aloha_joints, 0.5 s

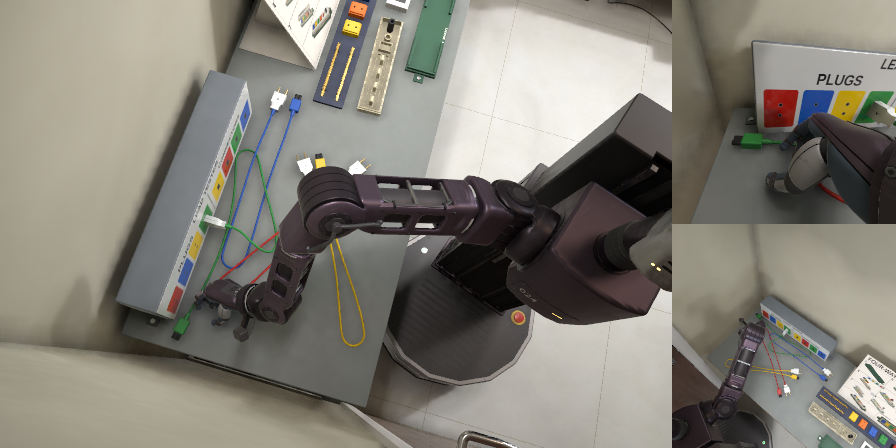R joints -57 131 1 97 -140 50 10, 499 -506 835, 57 -12 -81, -14 -99 5, 20, tips 12 17 104, 13 63 106, 5 37 62, -8 34 55, -18 33 50. Torso joints 590. Base. Camera 474 -284 1915, -26 -11 -96, -59 80 6
[-0.995, 2.295, 0.019, 1.700, -2.451, 0.877, 0.173, 0.25, 0.012, 0.017, 0.104, 0.013, 0.063, 0.106, 0.005, 0.037, 0.062, -0.008, 0.034, 0.055, -0.018, 0.033, 0.050, 0.590, 0.000, 0.000, 0.000]

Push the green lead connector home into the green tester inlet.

[-0.826, 2.188, -0.100, 1.638, -2.620, 0.599, 0.003, 0.25, 0.012, 0.017, 0.104, 0.013, 0.062, 0.106, 0.005, 0.037, 0.062, -0.008, 0.034, 0.055, -0.018, 0.033, 0.050, 0.590, 0.000, 0.000, 0.000]
